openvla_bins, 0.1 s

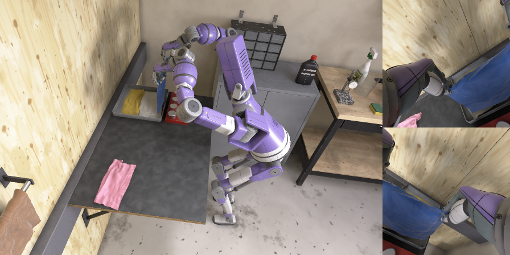R -149 -394 1580, -26 69 68, -96 -26 -10, 0, tips 15 38 125, 23 49 125, 4 48 126, -12 47 122. L -175 -251 1444, -26 69 68, 96 26 10, 0, tips 14 -38 125, 22 -50 125, 4 -51 126, -12 -47 122. Base. Camera 1980, 9 -72 -69

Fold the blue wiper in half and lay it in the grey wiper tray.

127 130 128 128 128 128 1 128 128 128 128 128 128 128 128 128 128 128 128 127 130 128 128 128 128 0 128 128 128 128 128 128 128 128 128 128 128 128 128 128 128
